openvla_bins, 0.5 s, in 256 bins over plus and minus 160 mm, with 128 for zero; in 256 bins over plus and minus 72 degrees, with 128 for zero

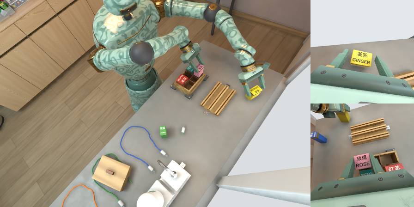R 250 -206 901, 60 68 42, -65 72 -24, 43. L 532 -71 841, 45 84 30, -87 49 -8, 80. Base. Camera 870, -17 -43 -89

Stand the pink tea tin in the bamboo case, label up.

132 139 151 128 128 128 82 128 129 128 128 128 128 185 128 128 128
